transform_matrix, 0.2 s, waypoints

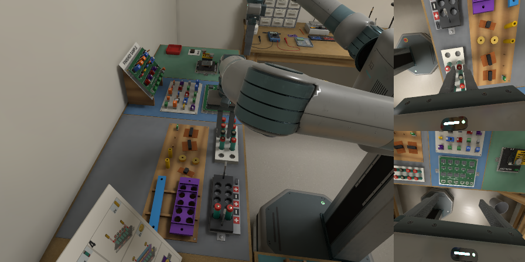R 493 -323 267, 0 0 -100, 0 -100 0, 128. L 540 46 87, 0 0 -100, 100 7 0, 24. Base. Camera 539 695 669, 11 -74 -67, -98 -17 3
right matrix: 1.000 -0.001 -0.002 0.493 -0.001 -1.000 0.001 -0.323 -0.002 -0.001 -1.000 0.267; gripper: 0.128
left matrix: -0.072 0.997 0.000 0.540 0.997 0.072 -0.003 0.046 -0.003 0.000 -1.000 0.087; gripper: 0.024
base: 0.000 0.000 0.000

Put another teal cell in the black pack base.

right matrix: 1.000 -0.001 -0.003 0.493 -0.001 -1.000 0.000 -0.323 -0.003 0.000 -1.000 0.267
left matrix: -0.072 0.997 0.000 0.540 0.997 0.072 -0.003 0.047 -0.003 0.000 -1.000 0.075; gripper: 0.028
